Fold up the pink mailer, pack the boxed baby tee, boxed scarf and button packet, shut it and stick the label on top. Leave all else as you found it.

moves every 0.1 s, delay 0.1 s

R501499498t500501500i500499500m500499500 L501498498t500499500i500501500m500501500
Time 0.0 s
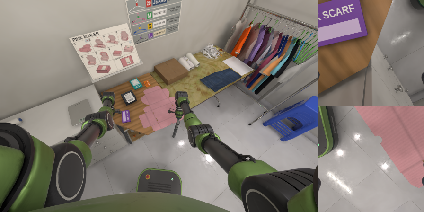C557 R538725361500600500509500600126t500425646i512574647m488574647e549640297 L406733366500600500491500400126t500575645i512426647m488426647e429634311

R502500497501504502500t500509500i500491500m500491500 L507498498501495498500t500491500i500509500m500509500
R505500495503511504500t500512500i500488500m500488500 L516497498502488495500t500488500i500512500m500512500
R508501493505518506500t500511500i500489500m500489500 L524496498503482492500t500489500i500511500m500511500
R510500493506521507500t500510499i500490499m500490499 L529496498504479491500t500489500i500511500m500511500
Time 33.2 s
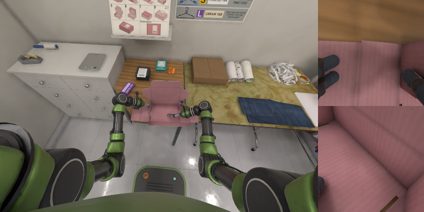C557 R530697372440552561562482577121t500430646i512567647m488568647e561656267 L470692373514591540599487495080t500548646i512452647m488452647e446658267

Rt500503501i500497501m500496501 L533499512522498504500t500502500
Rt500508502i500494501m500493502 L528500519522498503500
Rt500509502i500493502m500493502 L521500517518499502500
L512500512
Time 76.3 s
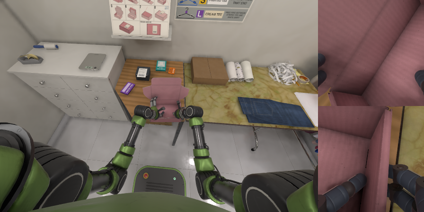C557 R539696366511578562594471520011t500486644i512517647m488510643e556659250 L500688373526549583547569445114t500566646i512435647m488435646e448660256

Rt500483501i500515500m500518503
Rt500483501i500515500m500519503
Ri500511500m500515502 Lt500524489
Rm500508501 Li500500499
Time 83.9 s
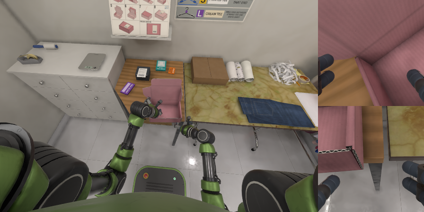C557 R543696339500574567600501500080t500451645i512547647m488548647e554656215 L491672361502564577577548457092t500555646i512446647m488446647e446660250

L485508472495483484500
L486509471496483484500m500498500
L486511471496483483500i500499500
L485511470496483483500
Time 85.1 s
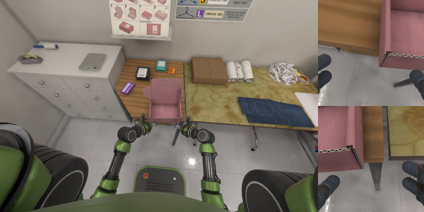C557 R543696339500574567600501500080t500451645i512547647m488548647e555657217 L479692339500574567600500500100t500559645i512442646m488442647e438654220

R497500528 L498507533
R497500531 L497502536
R497500531 L497500536
R497499531 L497499536
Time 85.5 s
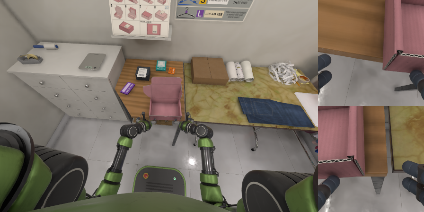C557 R542696348500574567600501500080t500451645i512547647m488548647e556659226 L478696350500574567600500500100t500559645i512442646m488442647e442657229

R497499531 L497499536
R497499530 L497499534
R498499521 L498499524
R499499511
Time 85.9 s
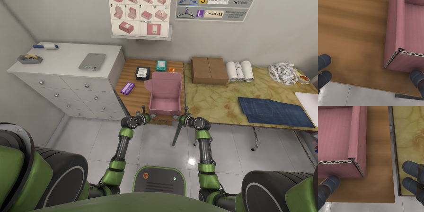C557 R541696359500574567600501500080t500451645i512547647m488548647e556660236 L477696362500574567600500500100t500559645i512442646m488442647e445659240

hold
hold
hold
hold
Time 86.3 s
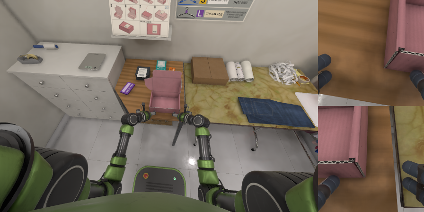C557 R541696360500574567600501500080t500451645i512547647m488548647e556660237 L477695363500574567600500500100t500559645i512442646m488442647e445659241

hold
hold
R499499498
hold
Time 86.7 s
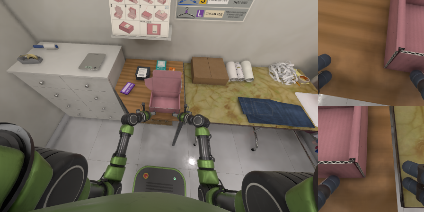C557 R541696360500574567600501500080t500451645i512547647m488548647e556660237 L477695363500574567600500500100t500559645i512442646m488442647e445659241

hold
R500499499
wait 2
R499495492 L499496492
R499490484 L498490484
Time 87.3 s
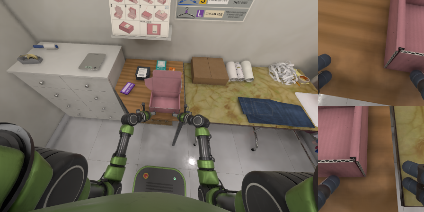C557 R541696360500574567600501500080t500451645i512547647m488548647e556660236 L477695363500574567600500500100t500559645i512442646m488442647e445659241

R498477478 L498477478
R498465478 L495466479t500504500i500496500m500496500
R498457485 L481465493500498500500t500512500i500488500m500488500
R499458492 L463471508499496500500t500513500i500487500m500487500
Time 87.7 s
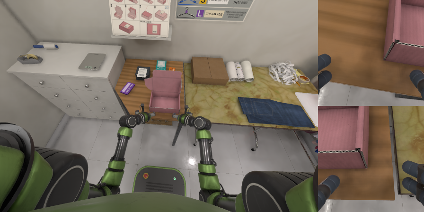C557 R540687354500574567600501500080t500451645i512547647m488548647e556659231 L475688357500574567600500500104t500561646i512440647m488440647e444659236

R500470498 L450477520499494500500t500510500i500490500
L444479524499493500500
L444479524499493500500
R500498499 L443479524499493500500
